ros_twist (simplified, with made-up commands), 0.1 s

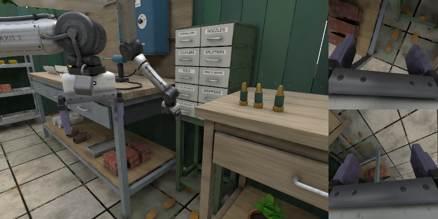R 448 17 946, 0 0 -100, 0 -100 0, 94. L -86 520 725, -46 30 -83, 84 44 -31, 94. Base. Camera 848 -24 1084, -85 45 -29, 47 88 -1

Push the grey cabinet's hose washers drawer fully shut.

finished: true
